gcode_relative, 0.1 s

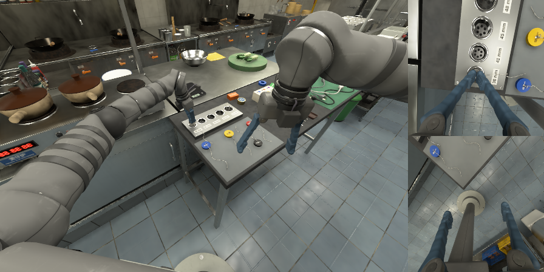R 400 -115 273, 0 0 -100, 12 -99 0, 124. L 739 177 56, 16 -18 -97, -75 -67 0, 1. Camera 100 12 605, 69 11 -72, 15 -99 0

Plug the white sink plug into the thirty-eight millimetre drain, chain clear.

T2 G91 G1 X-0.3 Y0.4 Z-3.1 A0.0 B0.0 C0.0 S0.0
